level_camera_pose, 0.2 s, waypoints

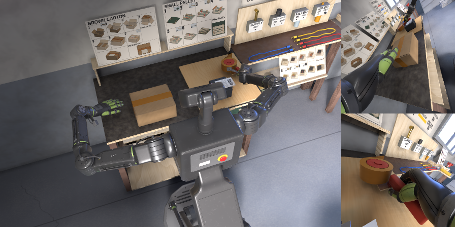R 381 1437 1506, -10 90 42, 46 -33 83, 4, tips 31 33 124, 19 63 126, 5 43 113, -13 30 89, -21 22 82. L -414 1317 1068, 16 97 17, -69 24 -68, 29, tips 56 -104 74, 27 -143 97, 4 -153 102, -18 -145 97, -40 -124 85. Base. Camera 1481, -4 77 63, 100 6 0
R595859627490590542546467583004t500500500i500500500m500500500r500500500l500500500 L396829517516597517431524432029t500500500i500500500m500500500r500500500l500500500 B500500500

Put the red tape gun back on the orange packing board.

R595862627492592538545469584010t484500501i502499500m499512512r501533533l493534528 L397829518516597517431523432029t499500500i500501500m500500501
